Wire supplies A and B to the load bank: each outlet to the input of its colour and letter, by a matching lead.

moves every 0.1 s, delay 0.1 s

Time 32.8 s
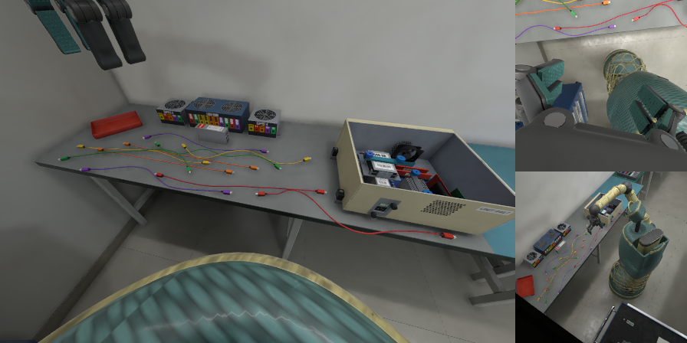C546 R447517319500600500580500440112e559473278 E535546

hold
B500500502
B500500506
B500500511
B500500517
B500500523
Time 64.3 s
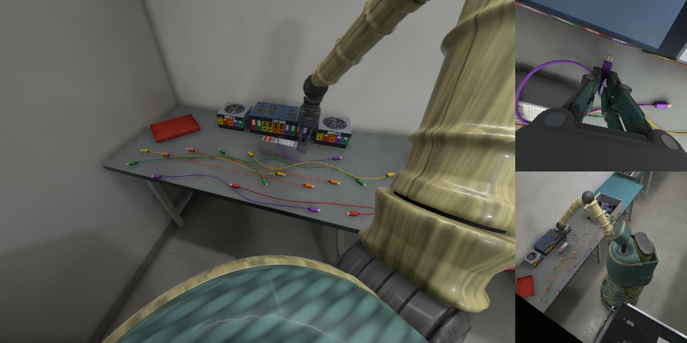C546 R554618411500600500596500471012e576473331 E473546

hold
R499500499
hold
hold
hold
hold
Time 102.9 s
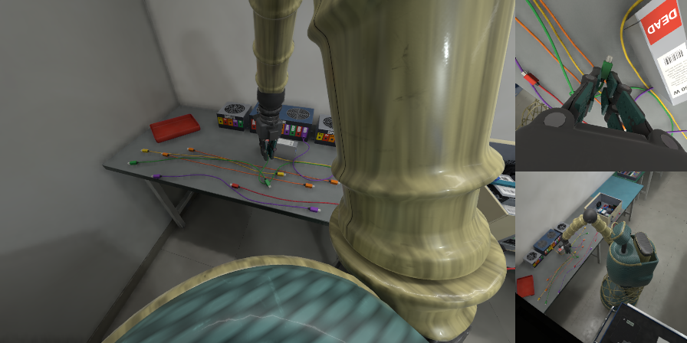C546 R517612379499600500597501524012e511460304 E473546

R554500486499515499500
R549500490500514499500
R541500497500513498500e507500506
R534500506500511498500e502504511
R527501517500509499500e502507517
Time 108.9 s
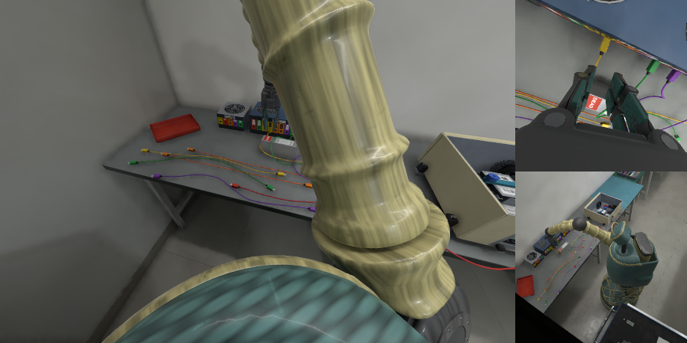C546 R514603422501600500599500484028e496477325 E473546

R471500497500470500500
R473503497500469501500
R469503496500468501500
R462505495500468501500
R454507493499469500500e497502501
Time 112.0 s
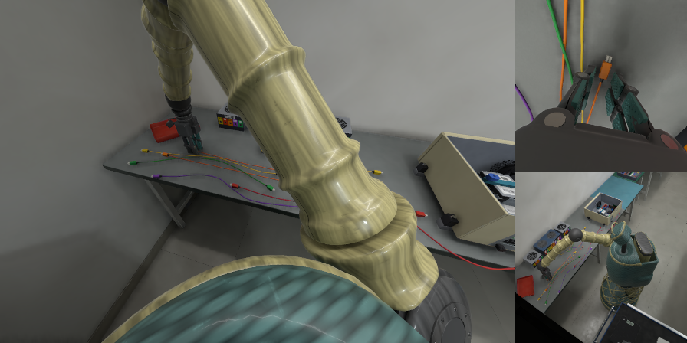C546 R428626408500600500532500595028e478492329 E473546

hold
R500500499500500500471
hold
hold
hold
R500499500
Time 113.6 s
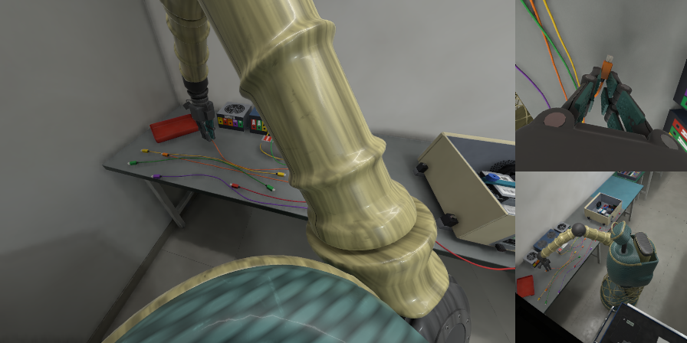C546 R448612413499600500569501573012e485483324 E473546

R536501509500530499500
R536501510500530499500
R536501510500530499500e509498505
R536502509500530500500e511498507
R538502510500531500500e505501505
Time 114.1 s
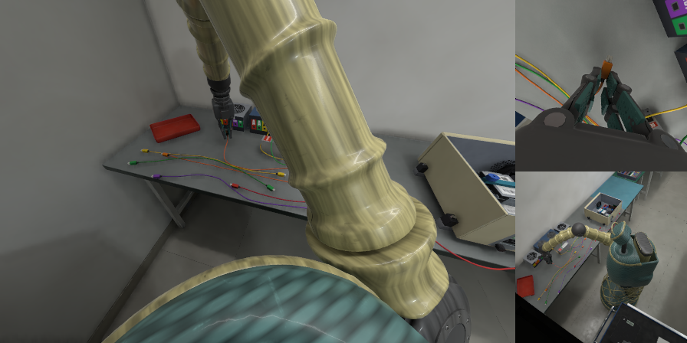C546 R468613418500600500597500522012e487482324 E473546

R539501511500530499500
R544501512500524499500
R550502513500517499500
R550502510500510500500
R547501504
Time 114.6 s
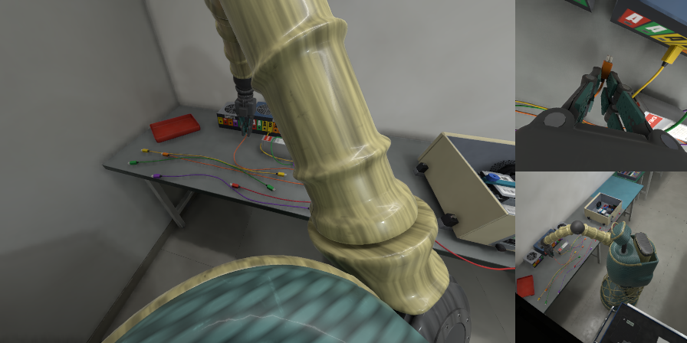C546 R492614425500600500596500474012e492483329 E473546

R548500495
R549500489e523489501
R544500488
R536500490
R526503494
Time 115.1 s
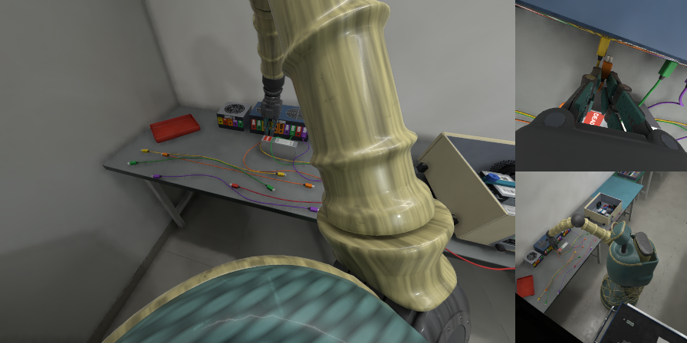C546 R518614422499600500596501471012e506478332 E473546

R518507497
R510510500
R503510502
R500505501
R500501500
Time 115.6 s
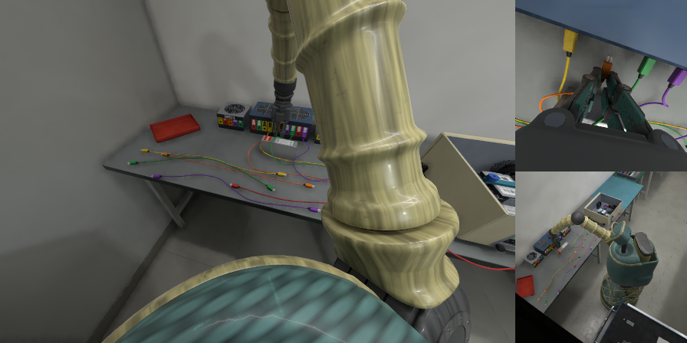C546 R527619421500600500596500471012e511478335 E473546

hold
hold
hold
hold
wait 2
R500498502500501500500
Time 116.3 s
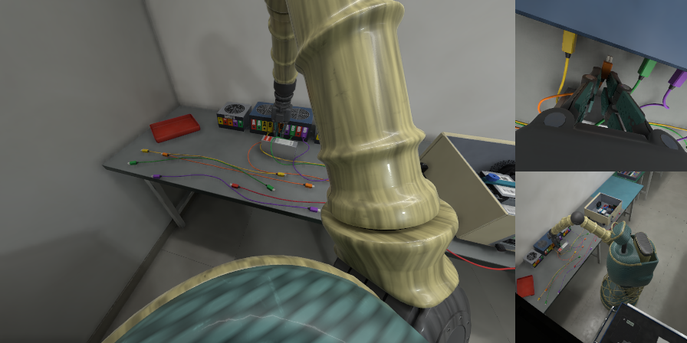C546 R527619421500600500596500471012e512478335 E473546

R500497505
R501498507
R502499508
R502500508
R502500507
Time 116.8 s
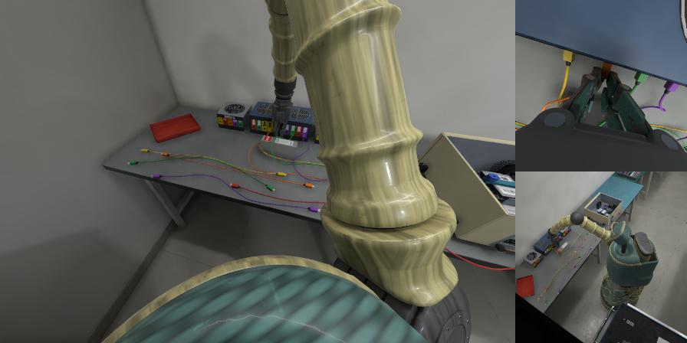C546 R528618424499600500595500470012e512479336 E473546

R502499507
R502499508
R501499506501500499500
hold
hold
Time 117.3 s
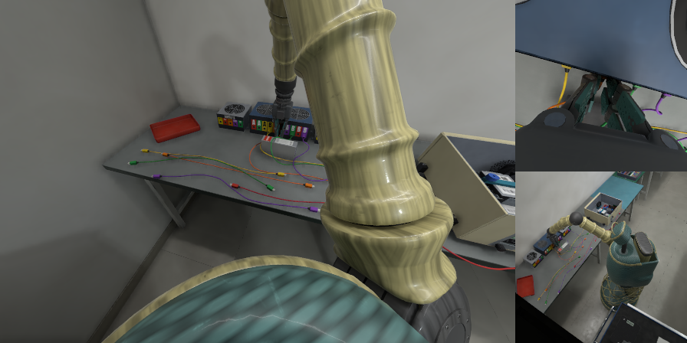C546 R529618426500600499595500470012e512481339 E473546

hold
R500499501
R500499499
hold
hold
R499498499500500500516
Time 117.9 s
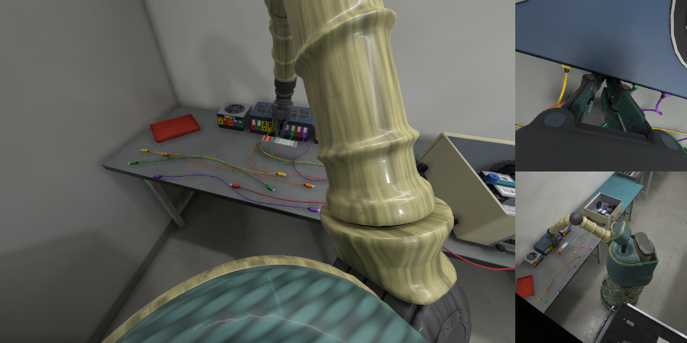C546 R529618426500600500595500470012e512480338 E473546

hold
hold
hold
R500497500
R500492500
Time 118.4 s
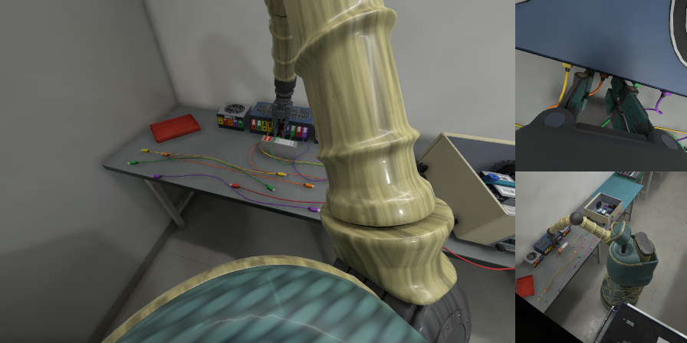C546 R529617426500600499595500470028e512480337 E473546

R500482495
R499472487501500500500
R498468478501506500500
R497470469500516500500
R496478466499524500500e473488465
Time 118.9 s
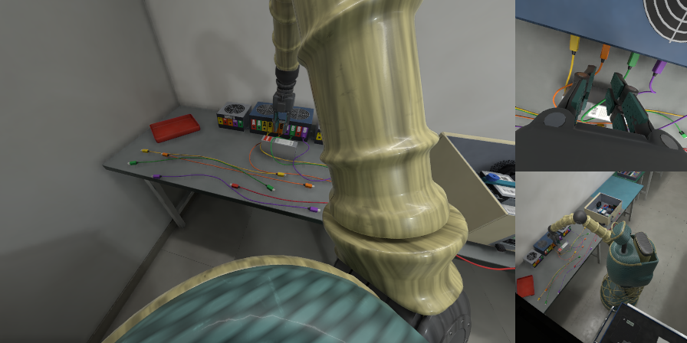C546 R528605419500600501593500463028e511473329 E473546

R496488469499528500500e469495471
R496496472499529500500e469500477
R497499474499530500500
R497500474500530500500
R495501473500530499500e488497480
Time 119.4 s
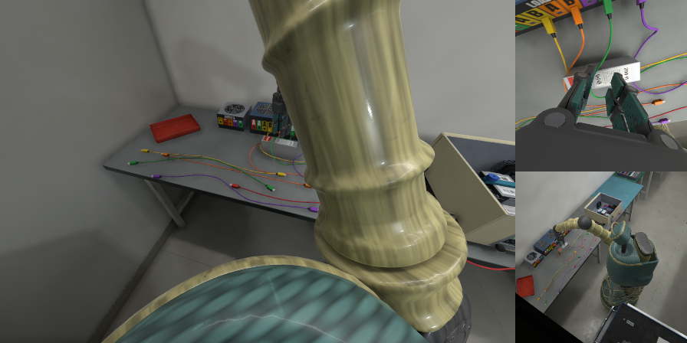C546 R526601403499600501561501421028e495470313 E473546

R495502472499530499500e505489481
R497503472499530500500e510488482
R495505471499530500500e505490482
R493508468499529500500e506490483
R493514465500527500500e503492485
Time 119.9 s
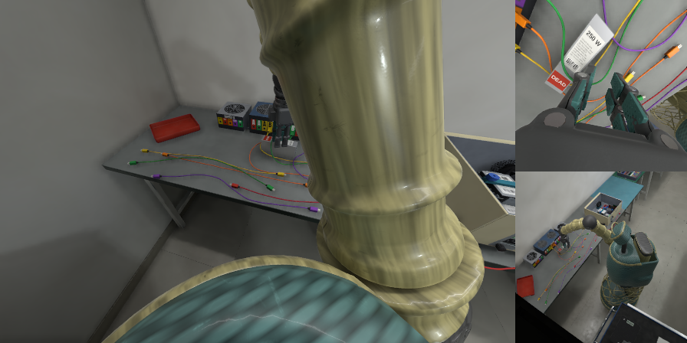C546 R523603387500600500508500400028e494466302 E473546

R494523462500522500500e504494489
R493526464499515500500e508495496
R494524472
R496519481
R497514488500500500500
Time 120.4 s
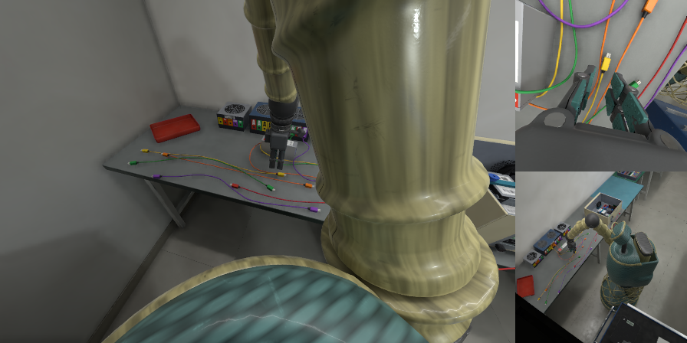C546 R519615369500600500479500402028e497463298 E473546

R499507493
hold
R500500500
hold
hold
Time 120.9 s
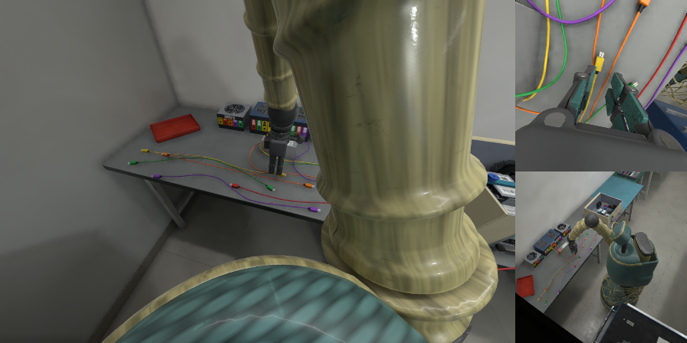C546 R519618367500600500479500402028e497463299 E473546

hold
R500503502500500500493
R500508505
R500515506500499500500
R500519506
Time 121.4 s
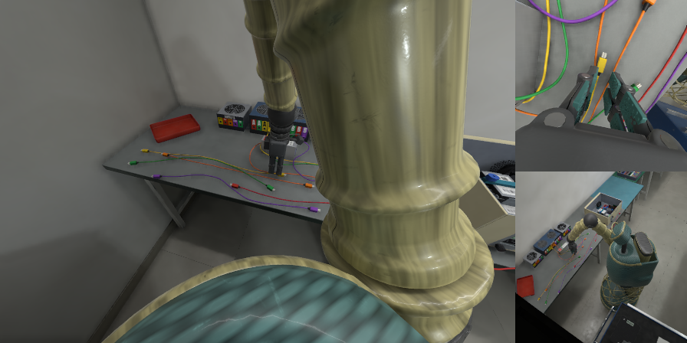C546 R519620369500600500479500402021e498464301 E473546

R500516504
R500509501
R500504499
hold
hold
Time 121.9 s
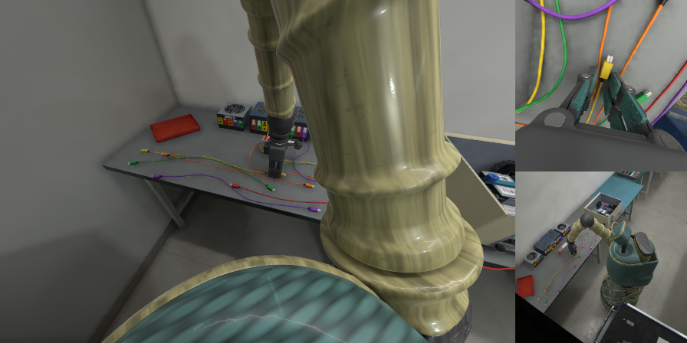C546 R519627370500600500480500402021e499467309 E473546

hold
R500499500500500500478
hold
hold
hold
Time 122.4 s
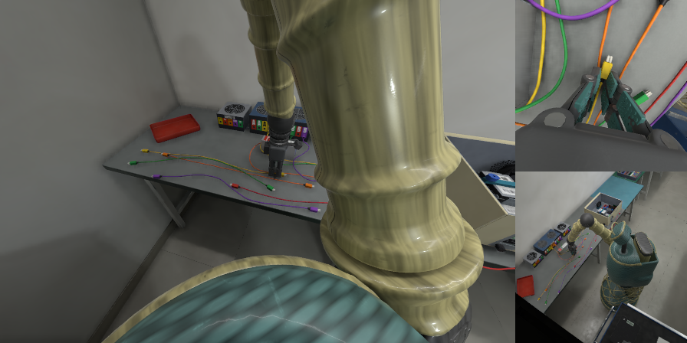C546 R519627370500600500480500402013e499467309 E473546

R500499499
R499493500
R498486501500499500500
R493474504500498500500
R485467508500496500500
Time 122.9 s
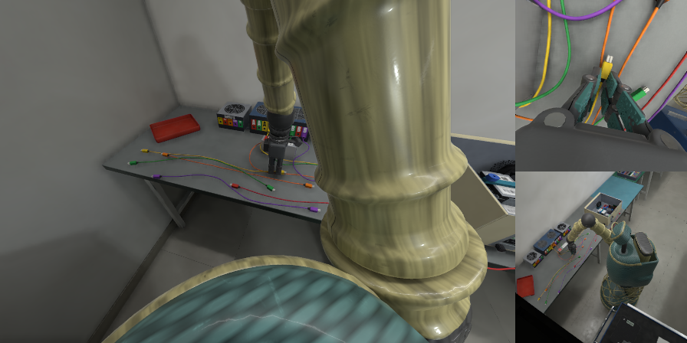C546 R518622370500600500481500402012e499466306 E473546

R475472513500485500500
R468484518499474500500
R467494520499469500500
R468499519500468501500
R470500518501469502500
